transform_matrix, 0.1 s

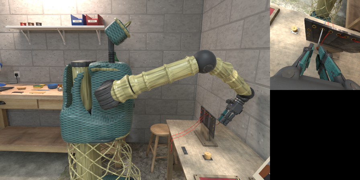R 798 -20 879, -54 0 -84, -1 100 0, 18. Base. Camera 259 -1119 1326, -5 98 -22, 100 5 0
matrix: -0.843 -0.005 -0.539 0.798 -0.004 1.000 -0.004 -0.020 0.539 -0.001 -0.843 0.879; gripper: 0.018
base: 0.000 0.000 0.000

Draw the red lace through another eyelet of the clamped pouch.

matrix: -0.846 -0.005 -0.533 0.797 -0.005 1.000 -0.001 -0.020 0.533 0.002 -0.846 0.878
